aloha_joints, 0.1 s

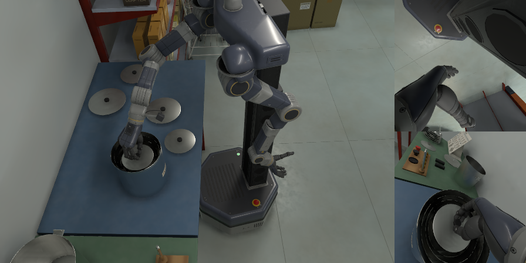R joints -12 64 -68 69 40 -62 30, 483 223 999, 1 6 -100, 68 73 6, 13, tips 16 31 124, 26 58 126, 7 60 125, -10 43 56, -22 41 51. L joints 0 -42 0 60 0 -59 0, -209 194 646, -98 -1 -19, -19 0 98, 96, tips 15 21 118, 21 -115 119, 4 -115 120, -13 -116 117, -28 -113 96. Torso joints 665. Base. Camera 342 1041 2051, -8 -63 -77, -97 21 -7
[0.006, -0.740, 0.000, 1.040, 0.000, -1.032, 0.000, 1.00, 0.015, 0.021, 0.118, 0.021, -0.115, 0.119, 0.004, -0.115, 0.120, -0.013, -0.116, 0.117, -0.028, -0.113, 0.096, -0.212, 1.110, -1.195, 1.199, 0.695, -1.075, 0.528, 0.13, 0.016, 0.031, 0.124, 0.026, 0.058, 0.126, 0.007, 0.060, 0.125, -0.010, 0.043, 0.056, -0.022, 0.041, 0.051, 0.665, 0.000, 0.000, 0.000]

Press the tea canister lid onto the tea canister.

[0.006, -0.738, 0.000, 1.036, -0.001, -1.030, 0.001, 1.00, 0.015, 0.021, 0.118, 0.021, -0.115, 0.119, 0.004, -0.116, 0.121, -0.013, -0.115, 0.116, -0.028, -0.113, 0.096, -0.209, 1.080, -1.212, 1.186, 0.673, -1.038, 0.532, 0.00, 0.021, 0.062, 0.111, 0.021, 0.042, 0.119, 0.005, 0.046, 0.119, -0.010, 0.043, 0.056, -0.021, 0.041, 0.051, 0.666, 0.000, 0.000, 0.000]
